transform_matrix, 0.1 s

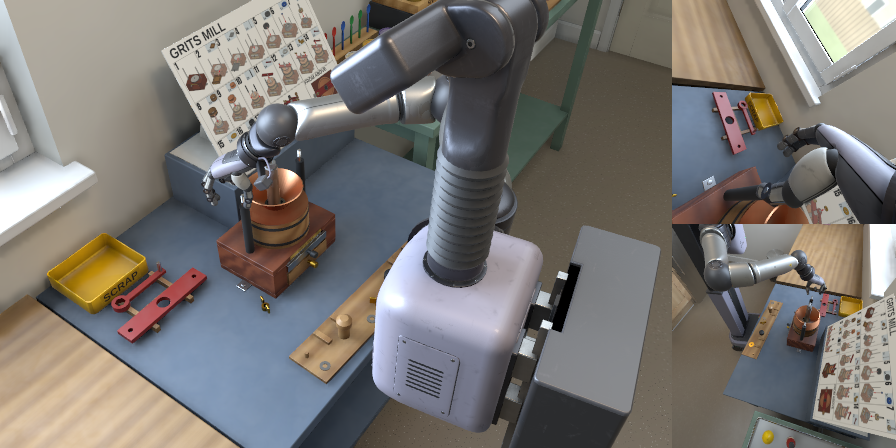R 519 -233 989, 1 -3 -100, 98 22 1, 47, tips 13 10 104, 20 69 105, 6 70 105, -8 34 55. Base. Camera -55 506 1795, 32 -65 -69, -90 -44 -1
matrix: -0.216 0.976 0.014 0.519 0.976 0.216 -0.030 -0.233 -0.032 0.007 -0.999 0.989; gripper: 0.047; thumb: 0.013 0.010 0.104; index: 0.020 0.069 0.105; middle: 0.006 0.070 0.105; ring: -0.008 0.034 0.055
base: 0.000 0.000 0.000

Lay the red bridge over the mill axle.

matrix: -0.052 0.999 0.013 0.550 0.998 0.052 -0.020 -0.196 -0.021 0.012 -1.000 0.939; gripper: 0.048; thumb: 0.013 0.009 0.104
